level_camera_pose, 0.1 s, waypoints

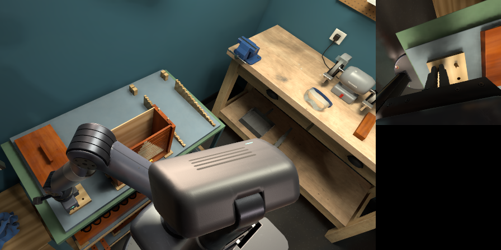R -296 1088 346, 0 100 0, -67 0 75, 7. Base. Camera 1146, 14 79 59, 99 -17 0
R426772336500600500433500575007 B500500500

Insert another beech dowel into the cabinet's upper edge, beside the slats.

R426752336501600500433500575000 B500501500
